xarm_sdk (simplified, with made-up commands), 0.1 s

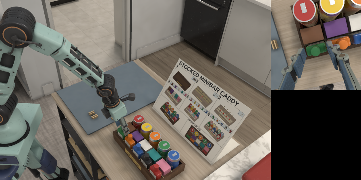R 471 101 988, 19 14 -97, 61 -79 0, 52. Base. Camera 541 -671 1909, -1 74 -67, 100 4 2
arm.set_servo_cartesian([471.4, 100.8, 988.1, 179.9, -13.6, 37.6])
arm.set_gripper_position(318)
base.move(0.0, 0.0, 0.0)

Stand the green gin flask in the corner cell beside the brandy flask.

arm.set_servo_cartesian([471.2, 100.8, 988.1, 179.9, -13.5, 37.5])
arm.set_gripper_position(369)
base.move(-0.1, 0.0, 0.0)
